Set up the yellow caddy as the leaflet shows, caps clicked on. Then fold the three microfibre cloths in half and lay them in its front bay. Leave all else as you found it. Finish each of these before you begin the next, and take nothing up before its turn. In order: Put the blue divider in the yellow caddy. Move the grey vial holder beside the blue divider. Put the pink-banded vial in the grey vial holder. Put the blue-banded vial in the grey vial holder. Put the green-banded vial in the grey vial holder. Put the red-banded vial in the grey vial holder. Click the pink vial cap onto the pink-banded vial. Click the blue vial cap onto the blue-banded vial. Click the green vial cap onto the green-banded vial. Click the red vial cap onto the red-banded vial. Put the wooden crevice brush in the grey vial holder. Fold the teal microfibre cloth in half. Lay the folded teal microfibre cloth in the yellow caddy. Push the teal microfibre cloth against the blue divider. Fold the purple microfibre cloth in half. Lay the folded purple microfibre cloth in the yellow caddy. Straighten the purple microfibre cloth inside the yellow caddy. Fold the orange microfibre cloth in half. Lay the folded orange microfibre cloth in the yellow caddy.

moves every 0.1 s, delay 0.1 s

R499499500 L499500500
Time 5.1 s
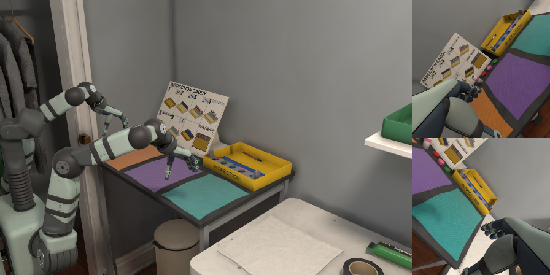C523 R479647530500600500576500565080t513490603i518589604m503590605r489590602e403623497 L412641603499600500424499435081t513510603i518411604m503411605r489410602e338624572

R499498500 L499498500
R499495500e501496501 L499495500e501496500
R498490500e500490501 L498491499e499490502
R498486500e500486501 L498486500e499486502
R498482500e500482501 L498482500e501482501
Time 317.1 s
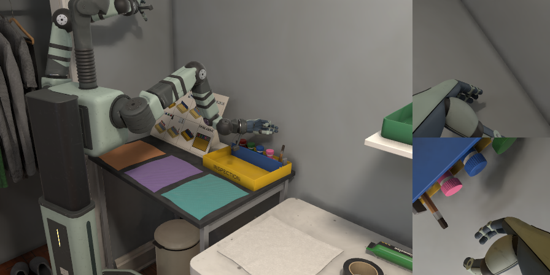C523 R570646619587500451549504587034t512516604i520563605m506563605r492534556e489584613 L430535709526558577519575437080t512507604i518415606m503414605r489414602e364538632

R499498499503501504500
R500497498505502506500
R501497498507502508500
R501496498509502511500
R501496497509502512500
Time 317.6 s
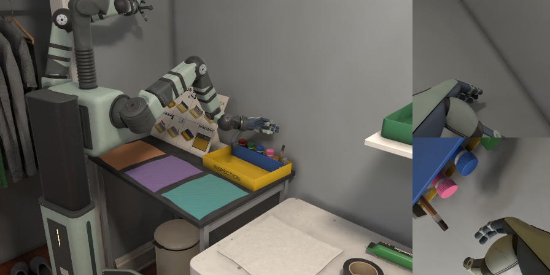C523 R570645619585514450551502586034t512516604i520563605m506563605r492534556e489578609 L430535709526558577519575437080t512507604i518415606m503414605r489414602e364538632

R502496497510502513500i500499500
R502496497510502513500i499500500
R502496497510502513500t501504500i499498500m499498500r500500499
R502496498510502513500t500501500i500499500m500499500r499500500
R503496498510502512500t500503500i500498500m500499500
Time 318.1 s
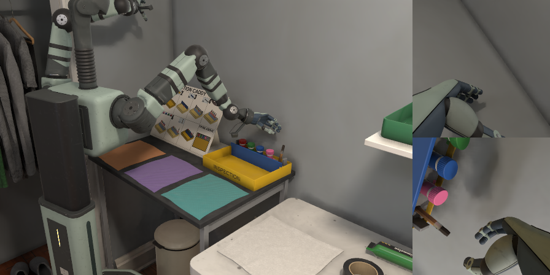C523 R572644618576543452554499584032t513517604i520562605m505562605r492534555e491566596 L430535709526558577519575437080t512507604i518415606m503414605r489414602e364538632

R503496497510502512500t500499500i501500500
R502496497510502513500
R502496497510502513500i500501500r501500500
R503498497510502512500
R504499498510502512500i499500500e510503475
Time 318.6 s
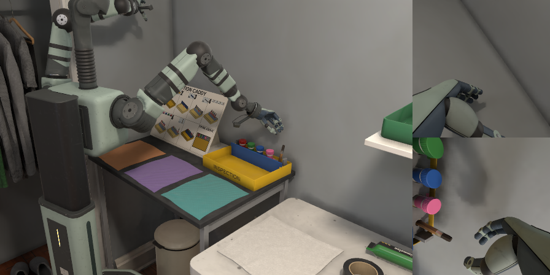C523 R573644617561568460557497582032t513517604i520562605m505562605r491534555e494561582 L430535709526558577519575437080t512507604i518415606m503414605r489414602e364538632

R504500498510502513500
R504501497510502513500
R505501497510501512500
R505502497510501512500t500501500
R504502497510502513500t500504500i500498500m500499500
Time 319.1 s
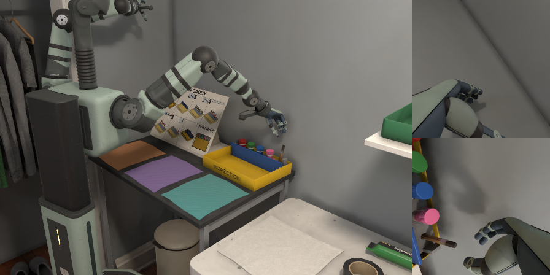C523 R576645616542587473560496580032t513517604i519562605m505562605r492534555e499563570 L430535709526558577519575437080t512507604i518415606m503414605r489414602e364538632

R504502497510502513500t500501500i500499500
R505502497510501512500
R505502497510501512500
R505502497510502513500
R504503497510502513500
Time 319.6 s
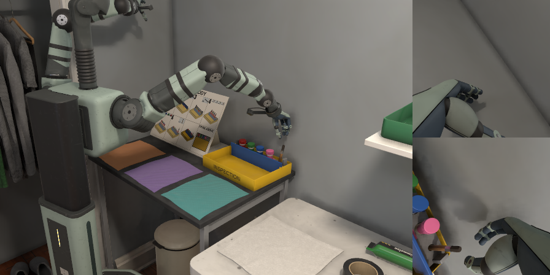C523 R579647615518598489563496577030t513518604i519561605m505561605r492534555e504569562 L430535709526558577519575437080t512507604i518415606m503414605r489414602e364538632

R504503497510502512500
R505502498510502512500t500499500m500501500
R504503498510501512500t500500501m500500501
R503505497510501512500t500501500i500499500m500499500
R501508498506501508500t500503500i500498500
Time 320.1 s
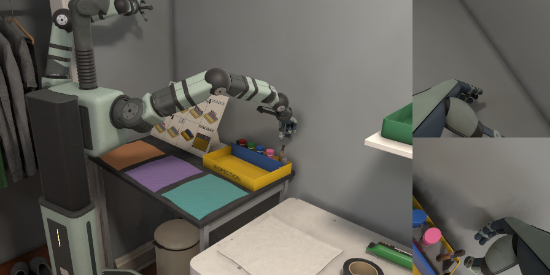C523 R581649615494600507566498575030t512518605i519561605m505561605r492534555e509579557 L430535709526558577519575437080t512507604i518415606m503414605r489414602e363538632

R499510499t500501500i500499500m500499500
R497508500501500500500
R496506500
R497503500
hold
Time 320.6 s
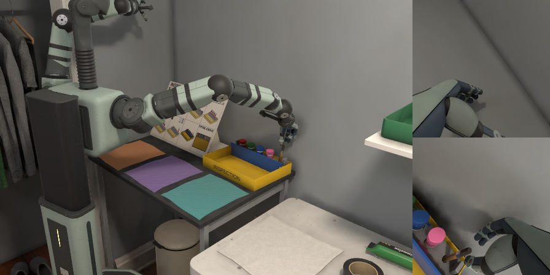C523 R581654615489599511566499575028t512519605i519559605m505560605r492534555e511584556 L430535709526558577519575437080t512507604i518415606m503414605r489414602e363538632

hold
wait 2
R498500499
R498501500t500501500m500499500
R498503500
R498503500i501499500m500498500
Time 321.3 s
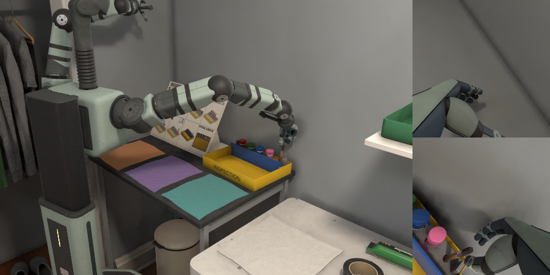C523 R581655615489599511566499575027t512519605i519559605m505560605r492534555e511584557 L430535709526558577519575437080t512507604i518415606m503414605r489414602e363538632

R497505500t500505499i500498500m500498499
R497505500500500499500t500502500i500499500m500499500
R497505500t500503500i500499500m500499500
R497505500t500505499i500497499m500497499r500500498
R498505500t500501500i500499500m500499500r499500500
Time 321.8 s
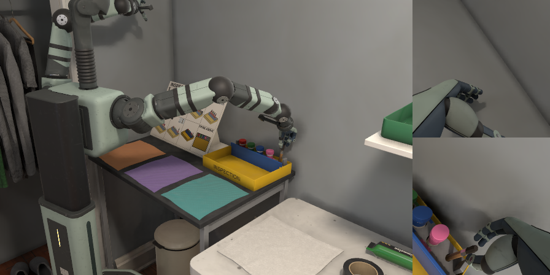C523 R580658615490599511566498575022t513523604i520558605m505558605r492534555e512585557 L430535709526558577519575437080t512507604i518415606m503414605r489414602e363538632

R498504500t500499500
R498503499r500500501
hold
R498500500
R498499500t500499500
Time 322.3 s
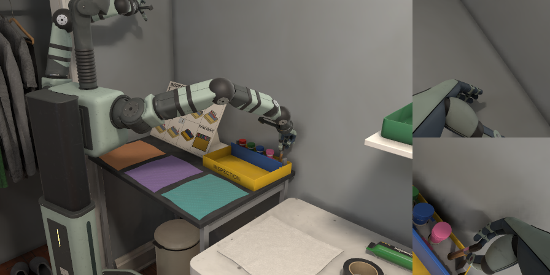C523 R580661615490599511566498575021t513523604i520557605m505557605r492534555e512586557 L430535709526558577519575437080t512507604i518415606m503414605r489414602e363538632

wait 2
Rt500501500i500499500m500499500
Rt500504500i500495500m500495500
hold
Rt500504500i500495500m500496500
Ri500499500m500499500
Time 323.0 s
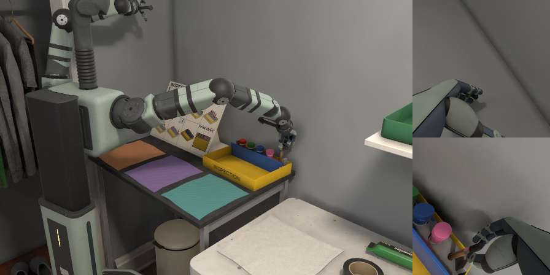C523 R580661615490599511566498575015t513525604i520553605m505552605r492534555e512587557 L430535709526558577519575437080t512507604i518415606m503414605r489414602e363538632

Rt501505499i500498499m500498499r500500498
Rt500501500i500498500m500498500r500500501
Rt500503500i500496500m500496500r500500501
Rt500502501m500496501r500500501
Rt500503500i500495500m500495500
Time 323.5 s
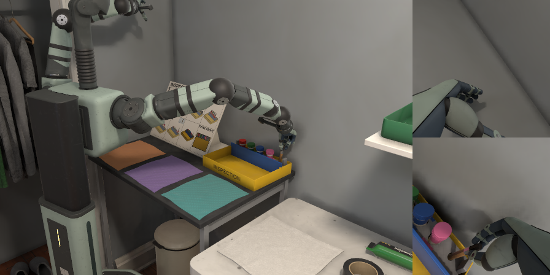C523 R580661615490599511566498575008t513529604i520549605m505549605r492534556e512587557 L430535709526558577519575437080t512507604i518415606m503414605r489414602e363538632

Rt499500500i500499500m500499500
Rt500505498i500498499m500499498r500500499
Rt501507498m500499499r500500497
Ri499497499m500497499
hold
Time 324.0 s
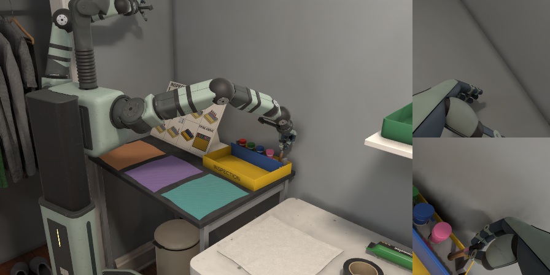C523 R580661615490599511566498575005t513530604i520548605m506548605r492534554e512587557 L430535709526558577519575437080t512507604i518415606m503414605r489414602e363538632

Rr500500498
Rr500500498
Rr500500498
hold
hold
Rr500501499
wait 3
R498497499
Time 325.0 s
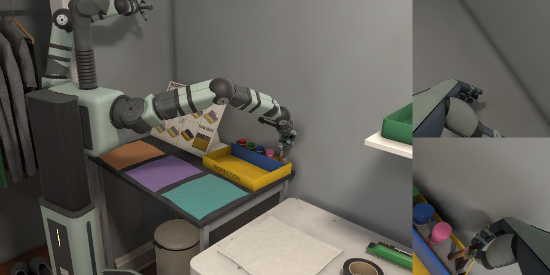C523 R580661615490599511566498575005t513530604i520548605m506547605r492535550e512587557 L430535709526558577519575437080t512507604i518415606m503414605r489414602e363538632

hold
R498497500
R497497500499500498500
R495497501498500496500
R494498501498500496500
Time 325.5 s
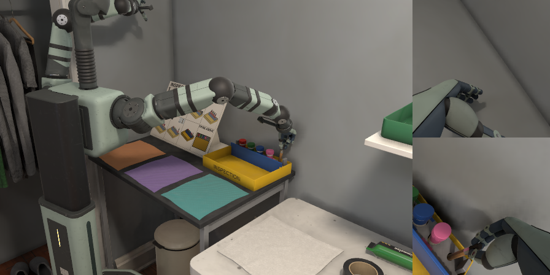C523 R580660615492599511566498575005t513530604i520548605m506547605r492535550e512586557 L430535709526558577519575437080t512507604i518415606m503414605r489414602e363538632

R495498501498500496500
R495498501499500496500
R495499500499500496500
R495499500498500496500
R495498501498500496500
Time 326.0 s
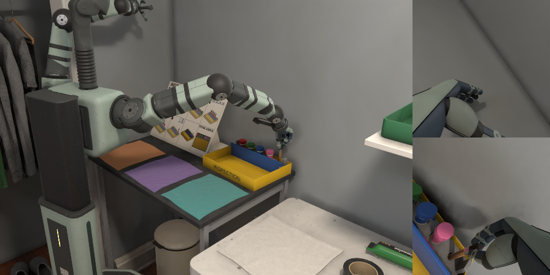C523 R578660616499600508566495575005t513530604i520548605m506547605r492535550e510582556 L430535709526558577519575437080t512507604i518415606m503414605r489414602e363538632

R495498501499500497500
R496498501499500497500
R497499500
R497499500499500498500
hold
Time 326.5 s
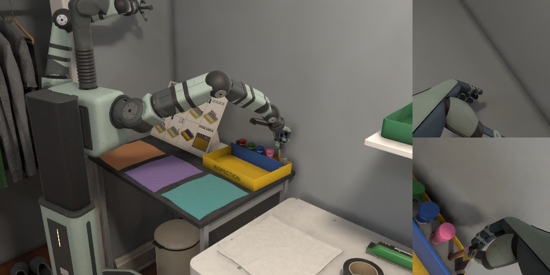C523 R577660616504600505566493575005t513530604i520548605m506547605r492535550e510580556 L430535709526558577519575437080t512507604i518415606m503414605r489414602e363538632

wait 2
R498499500
R498500500
hold
R499500500
R499501500
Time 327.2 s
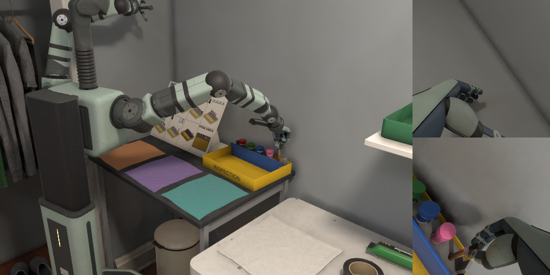C523 R577660617505600505566493575005t513530604i520548605m506547605r492535550e509580556 L430535709526558577519575437080t512507604i518415606m503414605r489414602e363538632

hold
hold
hold
hold
Rt500503499i500498499m500499499
R498499500t500501500i500499500m500499500
